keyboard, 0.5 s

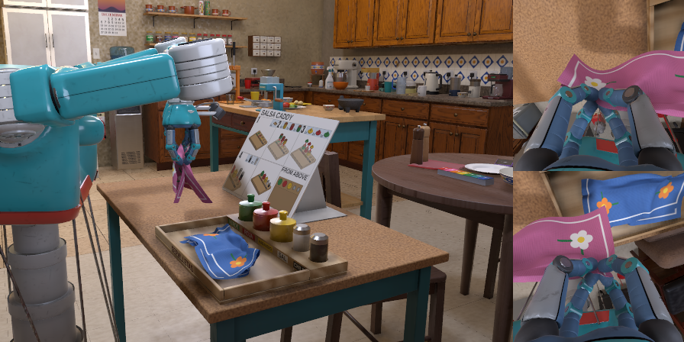R -165 213 1065, 3 99 -13, -52 -10 -85, 5, tips 0 -11 121, 8 0 120, 0 8 120, -6 0 119. L -197 210 1220, -5 99 16, 86 12 -50, 4, tips 0 9 121, 8 0 121, 0 -9 120, -7 0 120. Base. Camera 1183, 0 21 98, 100 -1 0

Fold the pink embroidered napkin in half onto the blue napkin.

R> x5 L> x4 B 5 13 -19.4
